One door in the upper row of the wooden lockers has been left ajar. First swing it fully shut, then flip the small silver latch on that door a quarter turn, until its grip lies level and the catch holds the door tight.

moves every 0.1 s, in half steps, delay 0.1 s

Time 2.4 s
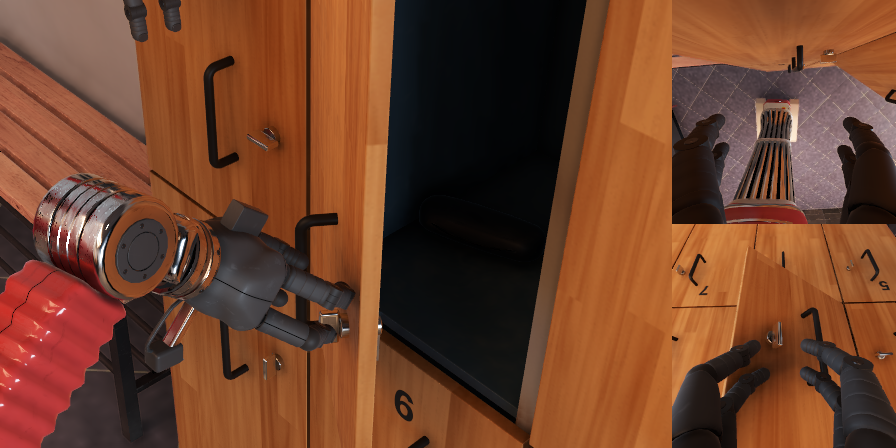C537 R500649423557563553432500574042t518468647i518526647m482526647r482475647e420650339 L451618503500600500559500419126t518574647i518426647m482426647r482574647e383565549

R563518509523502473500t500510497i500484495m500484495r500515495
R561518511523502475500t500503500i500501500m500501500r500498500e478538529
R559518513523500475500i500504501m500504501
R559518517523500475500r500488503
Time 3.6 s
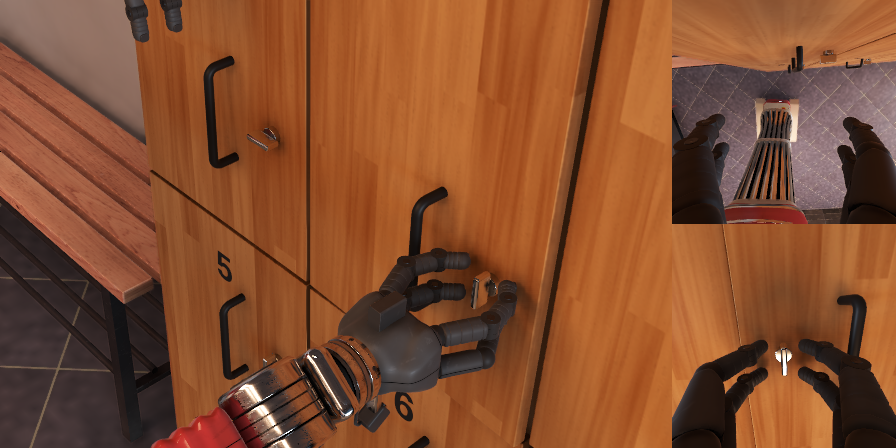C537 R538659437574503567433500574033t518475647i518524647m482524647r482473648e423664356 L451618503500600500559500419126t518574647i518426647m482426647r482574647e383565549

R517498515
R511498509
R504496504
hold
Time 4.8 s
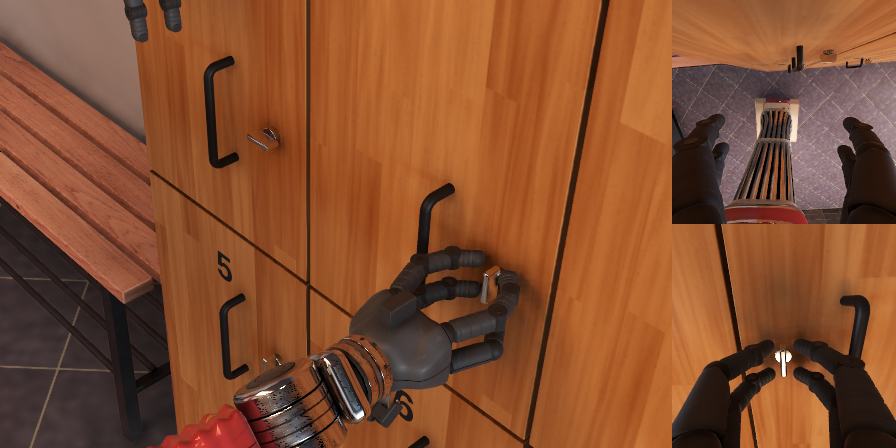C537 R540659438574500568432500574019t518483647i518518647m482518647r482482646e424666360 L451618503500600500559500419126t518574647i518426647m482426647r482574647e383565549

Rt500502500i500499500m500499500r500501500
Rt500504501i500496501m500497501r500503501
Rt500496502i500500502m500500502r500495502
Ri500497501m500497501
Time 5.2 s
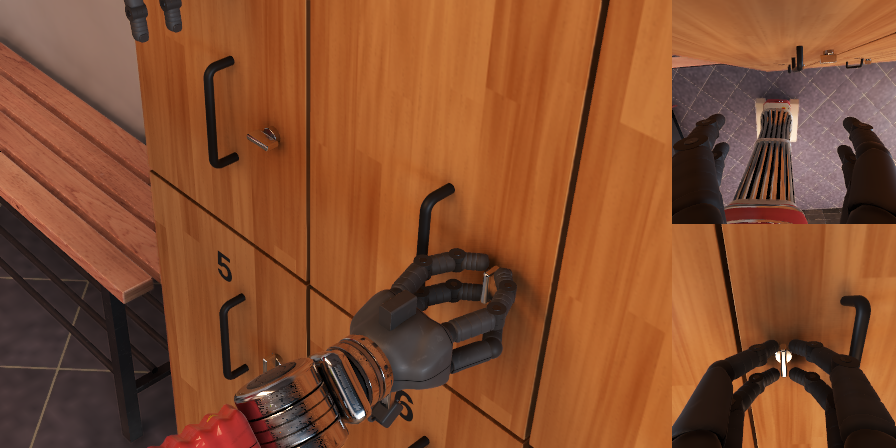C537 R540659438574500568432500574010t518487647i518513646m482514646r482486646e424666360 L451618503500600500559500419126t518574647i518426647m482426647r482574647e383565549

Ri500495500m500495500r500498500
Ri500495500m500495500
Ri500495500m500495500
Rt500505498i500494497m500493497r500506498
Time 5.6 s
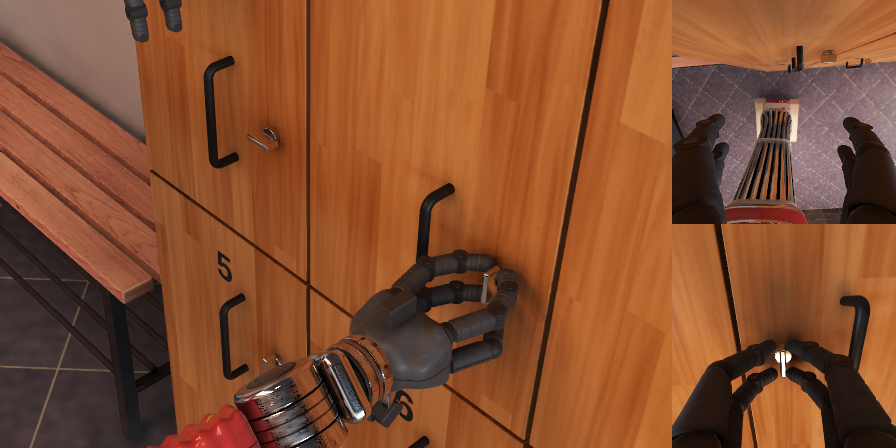C537 R540659439574500568432500574009t518484647i518509647m482510647r482484647e424666360 L451618503500600500559500419126t518574647i518426647m482426647r482574647e383565549

R500498498t500515493i500480489m500480489r500521491
Rt500524488i500469479m500468479r500532482
Rt500524487i500466476m500466476r500533480
hold
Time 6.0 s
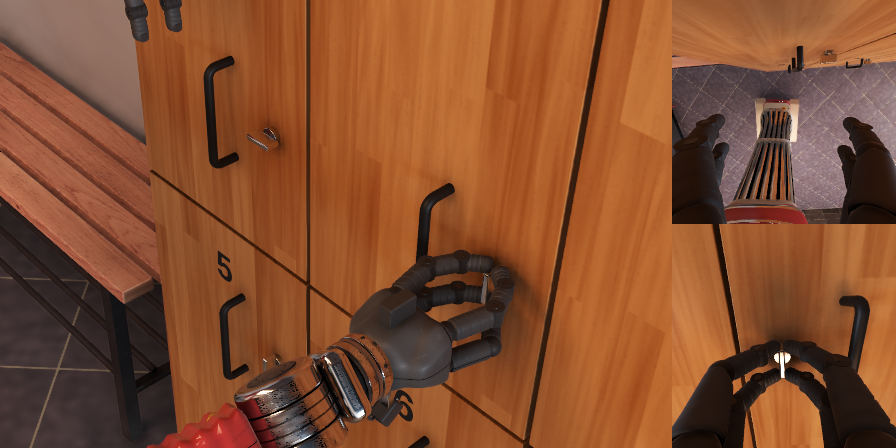C537 R540659439573500568432500573001t518489645i518507645m482507646r482490645e424666360 L451618503500600500559500419126t518574647i518426647m482426647r482574647e383565549

R498498496494500494500t500522488r500531481
R498498496483500485500
R498498496468500470500
R498498496451502453500
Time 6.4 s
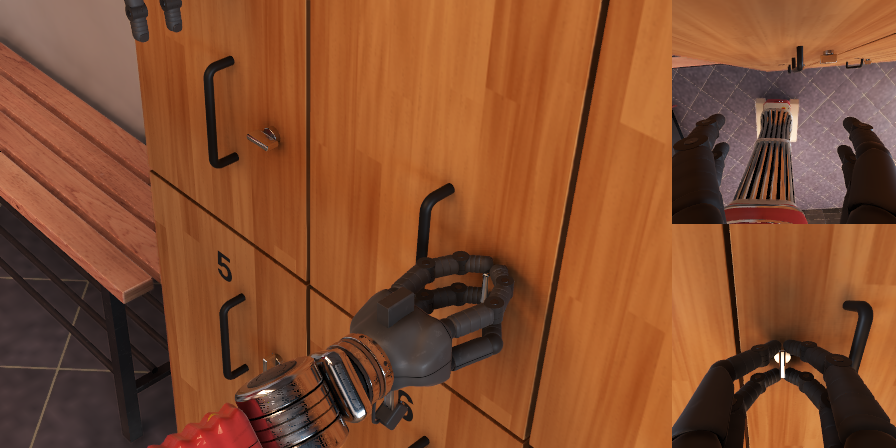C537 R540659439573500568432510573001t519490645i518507645m482506645r482489645e424666360 L451618503500600500559500419126t518574647i518426647m482426647r482574647e383565549

R498498496437502439500
R500498496426500432500
R500496496422500426500
R498496496420500424500
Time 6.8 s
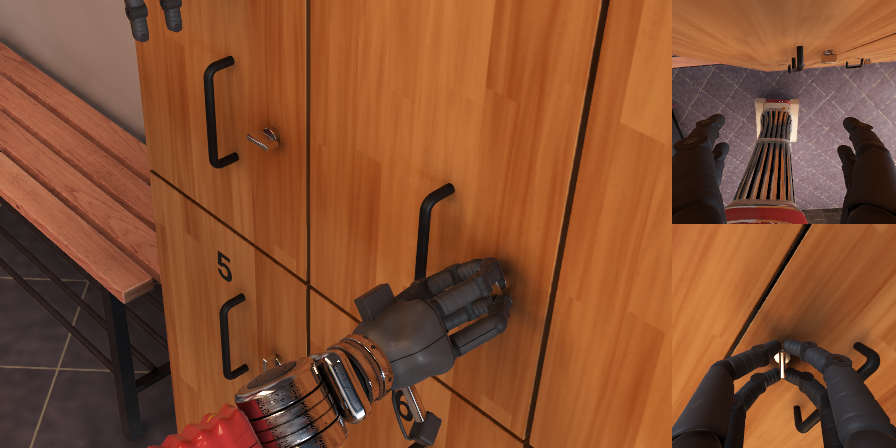C537 R540659439573500568450568554001t519490645i518507645m482506645r482490645e424665360 L451618503500600500559500419126t518574647i518426647m482426647r482574647e383565549

R498496496426500430500
R498494496430500436500
R498494496443500447500
R498494496458500460500
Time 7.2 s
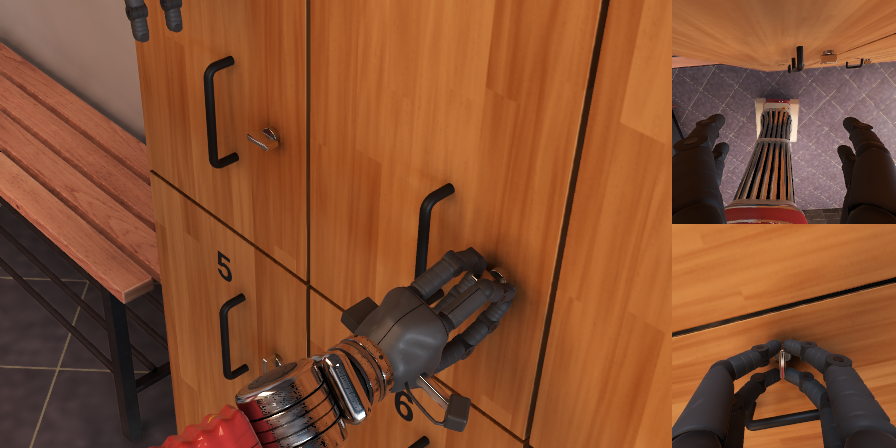C537 R540659439574501568490599510001t519490645i518507645m482506645r482490645e425665359 L451619503500600500559500419126t518574647i518426647m482426647r482574647e383565549

R498494498474500473500
R498494498487500487500
hold
Ri500466477m500468478r500533479
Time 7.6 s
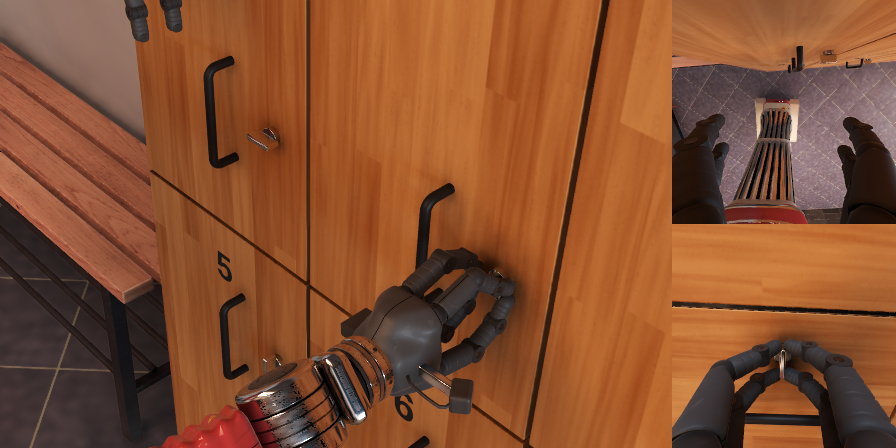C537 R540659439574501568505600494001t519491645i518508646m482505645r482489645e425665359 L451618503500600500559500419126t518574647i518426647m482426647r482574647e383565549

hold
R496494498502500500500t500510495i500481491m500483491r500518492
R496494496504500502500t500499500i500499500m500499500r500501500
R496494496506500506500i500501500m500501500r500499500
R496494498508500506500
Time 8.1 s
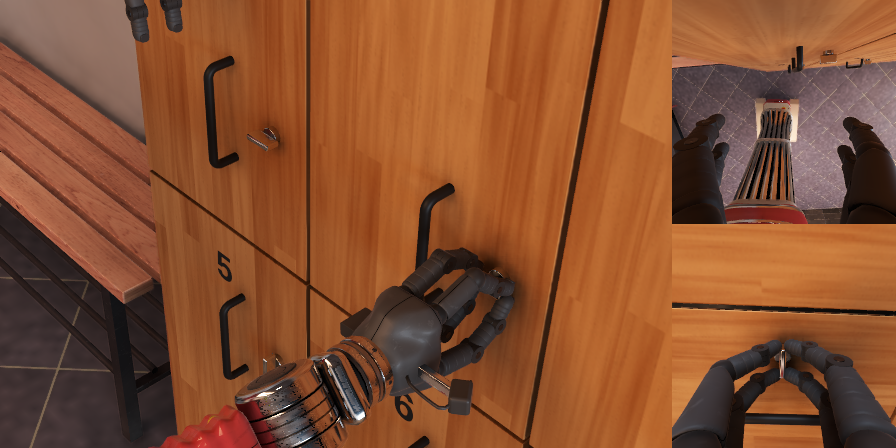C537 R540659439574500568504600495002t519490645i518508646m482506646r482488645e424665359 L451619503500600500559500419126t518574647i518426647m482426647r482574647e383565549

R496494496506500506500m500498499
R492496494
R483496485t500498499i500501499m500500498r500497500
R470496474502500500500t500492500i500508499m500506498r500492500
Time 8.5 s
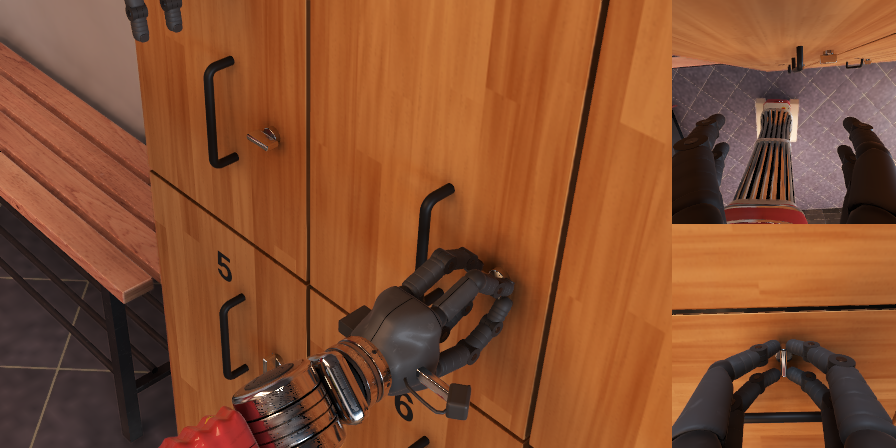C537 R539659438574500567500600499005t519489645i518510646m482510647r482488645e424665358 L451619503500600500559500419126t518574647i518426647m482426647r482574647e383565549

R458496462t500485501i500515500m500515499r500488501
R449498457t500485502i500516501m500518501r500486502
R449498455t500491501i500511501m500513501r500490501
R456496458m500506501r500495501
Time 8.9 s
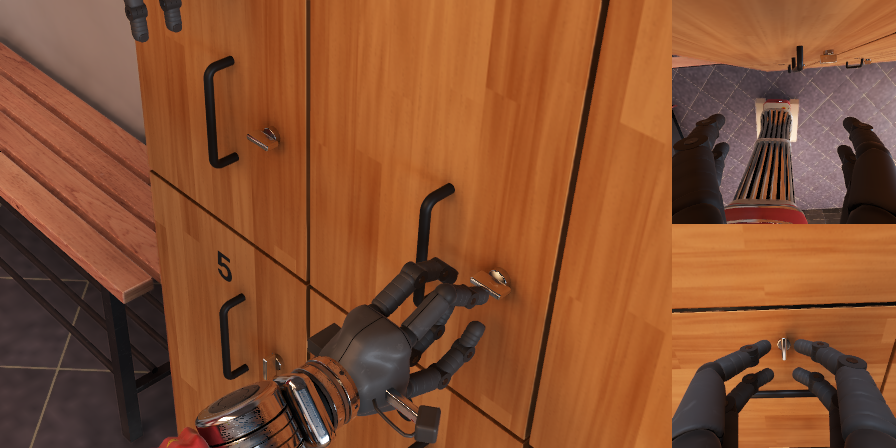C537 R531659431574500567500600500030t519476646i518522646m482521646r482478646e416665352 L451618503500600500559500419126t518574647i518426647m482426647r482574647e383565549

R462496466r500499500
R473498475
R483498485
hold
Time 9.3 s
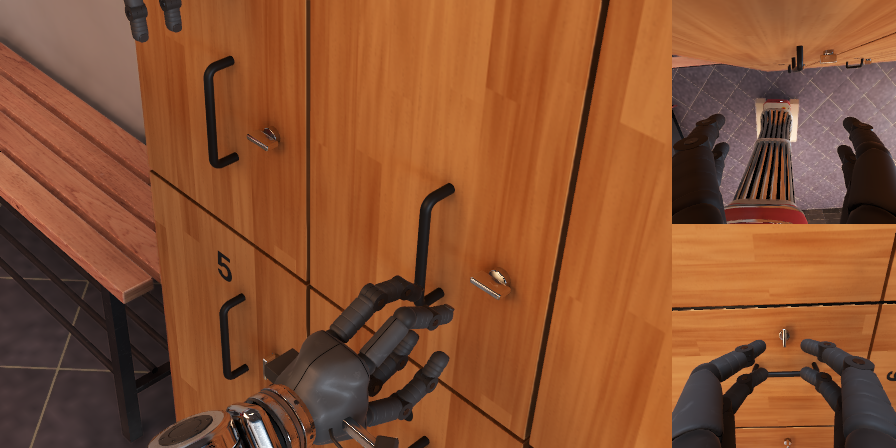C537 R523659423574500567500600500038t519473646i518527646m482527647r482473647e406665349 L451618503500600500559500419126t518574647i518426647m482426647r482574647e383565549

hold
hold
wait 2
R498496500
hold
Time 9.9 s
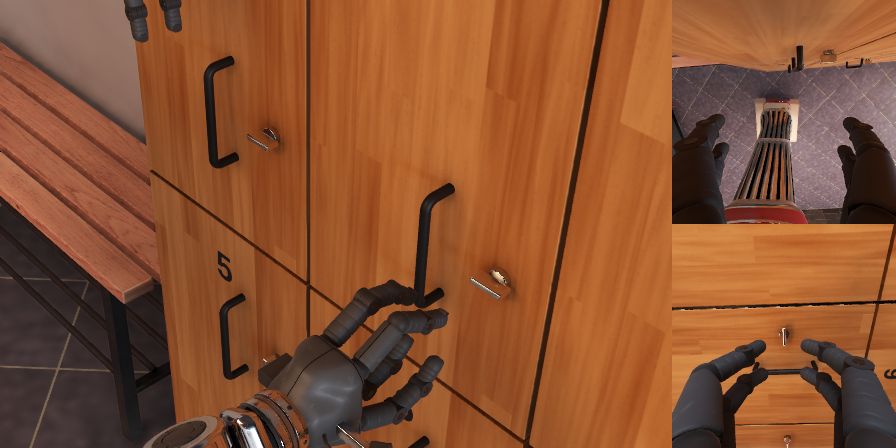C537 R523659423574500567500600500038t519473646i518527646m482527647r482473647e405666349 L451618503500600500559500419126t518574647i518426647m482426647r482574647e383565549

hold
hold
hold
hold
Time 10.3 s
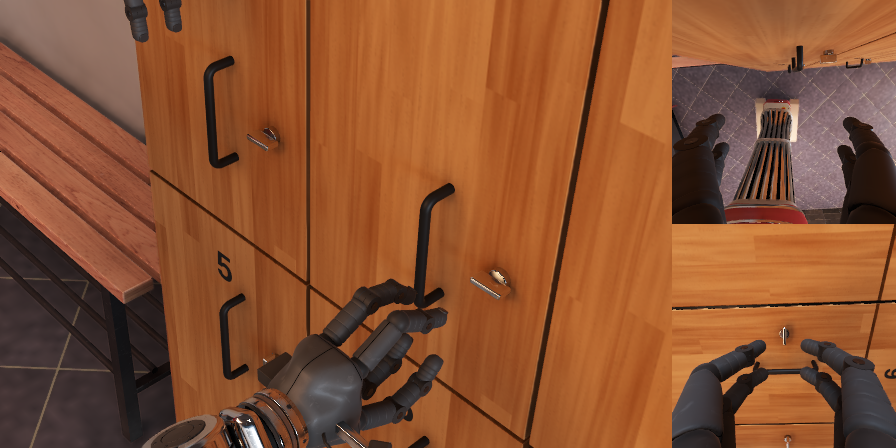C537 R523659423574500567500600500038t519473646i518527646m482527647r482473647e405666349 L451618503500600500559500419126t518574647i518426647m482426647r482574647e383565549

hold
hold
hold
hold
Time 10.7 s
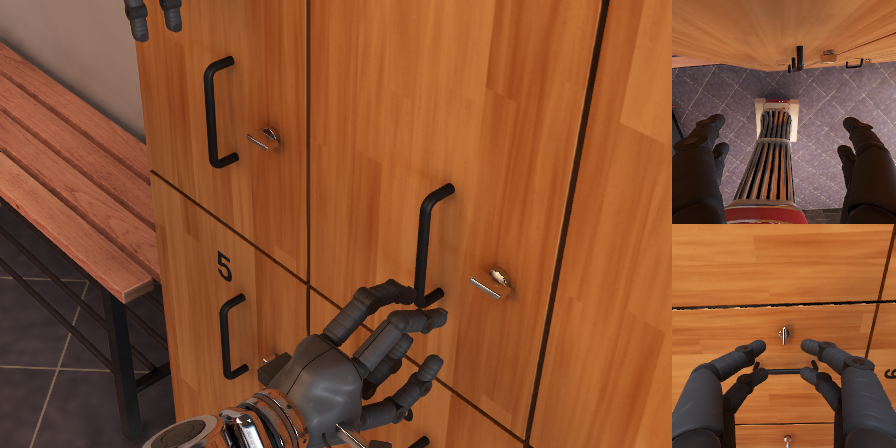C537 R523659423574500567500600500038t519473646i518527646m482527647r482473647e405666349 L451618503500600500559500419126t518574647i518426647m482426647r482574647e383565549

done
